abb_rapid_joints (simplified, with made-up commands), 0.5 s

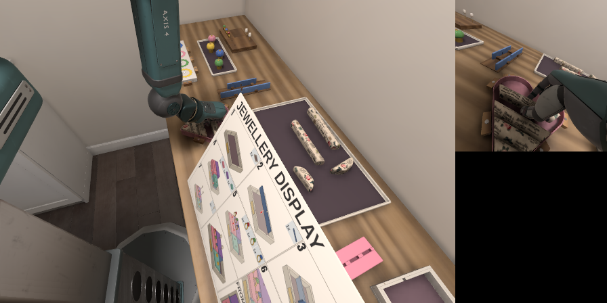R joints 59 72 118 -53 31, 319 -370 885, 35 2 -94, 12 -99 2, 8, tips 14 31 124, 15 63 125, 7 45 62. Torso joints 874. Base. Camera -189 -349 1396, 59 -8 -80, -16 -99 -2
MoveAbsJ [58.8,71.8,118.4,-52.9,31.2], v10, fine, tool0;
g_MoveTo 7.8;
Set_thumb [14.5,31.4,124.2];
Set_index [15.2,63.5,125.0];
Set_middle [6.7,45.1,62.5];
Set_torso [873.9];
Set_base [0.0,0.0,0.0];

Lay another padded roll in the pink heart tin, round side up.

g_MoveTo 11.4;
Set_thumb [14.5,29.4,124.2];
Set_index [15.3,66.8,125.1];
Set_middle [6.7,45.1,62.4];
